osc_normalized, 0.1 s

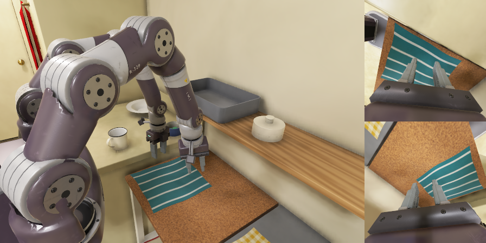R 473 -33 971, 18 7 -98, -87 47 -13, 36. L 445 210 900, -1 0 -100, 96 29 -1, 43. Base. Camera 99 -534 1473, 48 75 -46, 85 -53 0

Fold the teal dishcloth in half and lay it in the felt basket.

[-0.022, 0.056, -0.089, -0.027, 0.033, 0.105, 0.23, 0.010, 0.004, -0.059, -0.001, -0.012, -0.099, 0.28, 0.000, 0.000, 0.000]
